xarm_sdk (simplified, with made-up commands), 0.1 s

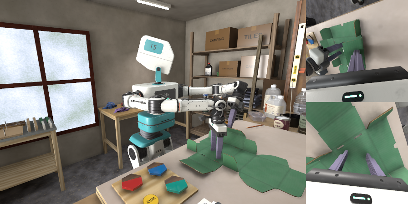R 564 -49 51, 0 0 -100, -75 66 0, 69. L 548 120 137, 2 -47 -88, 3 88 -47, 0. Base. Camera 956 -791 502, -75 62 -22, 64 77 -3
right.set_servo_cartesian([564.3, -49.4, 50.9, 180.0, 0.1, -131.2])
right.set_gripper_position(461)
left.set_servo_cartesian([548.5, 120.5, 137.5, -151.8, 2.0, 179.1])
left.set_gripper_position(0)
base.move(0.0, 0.0, 0.0)

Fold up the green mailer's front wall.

right.set_servo_cartesian([564.4, -49.8, 42.8, 179.7, 0.0, -131.4])
right.set_gripper_position(462)
left.set_servo_cartesian([512.9, 144.0, 133.0, -158.3, 4.0, 178.7])
base.move(-0.2, 0.1, 0.0)
